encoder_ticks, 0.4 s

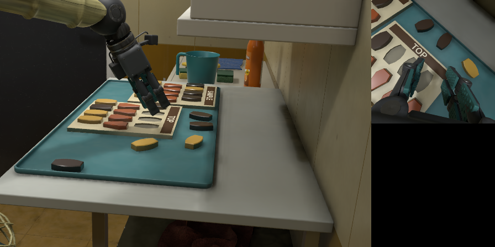R joints 130 41 55 106 106 49 22, 801 -117 81, 40 30 -87, 59 -81 -1, 47. Torso joints 470. Camera 1108 -1147 390, -20 93 -32, 97 23 5
3524,2517,2676,3259,3251,2603,2300,47,470

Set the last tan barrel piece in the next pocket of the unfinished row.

3459,2615,2723,3201,3349,2648,1967,47,470
